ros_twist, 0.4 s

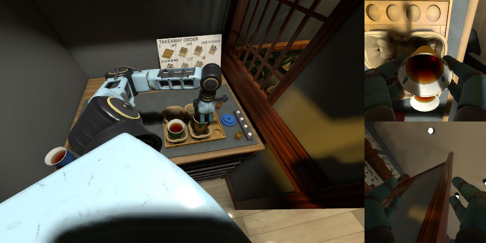R 369 -227 1410, 10 33 94, 4 -94 33, 85, tips 18 -50 131, 19 50 131, -19 50 131, -19 -50 131. L 391 274 997, 0 0 -100, -48 -87 0, 54, tips 19 34 131, 19 -37 131, -19 -39 131, -19 37 131. Base. Head 51 55. Camera 98 57 1477, 36 44 -82, 78 -63 0

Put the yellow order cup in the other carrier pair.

right_twist: {linear: {x: 0.000, y: 0.000, z: 0.000}, angular: {x: 0.00, y: 0.00, z: 0.00}}
right_gripper: {position: 0.085}
right_thumb: {thumb_x: 0.000, thumb_y: 0.000, thumb_z: 0.000}
right_index: {index_x: 0.000, index_y: 0.000, index_z: 0.000}
right_middle: {middle_x: 0.000, middle_y: 0.000, middle_z: 0.000}
right_ring: {ring_x: 0.000, ring_y: 0.000, ring_z: 0.000}
left_twist: {linear: {x: 0.001, y: 0.002, z: -0.075}, angular: {x: 0.00, y: 0.00, z: 0.00}}
left_gripper: {position: 0.040}
left_thumb: {thumb_x: 0.000, thumb_y: 0.000, thumb_z: 0.000}
left_index: {index_x: 0.000, index_y: 0.000, index_z: 0.000}
left_middle: {middle_x: 0.000, middle_y: 0.000, middle_z: 0.000}
left_ring: {ring_x: 0.000, ring_y: 0.000, ring_z: 0.000}
cmd_vel: {linear: {x: 0.000, y: 0.000}, angular: {z: 0.000}}
head: {pan: 0.00, tilt: 0.00}
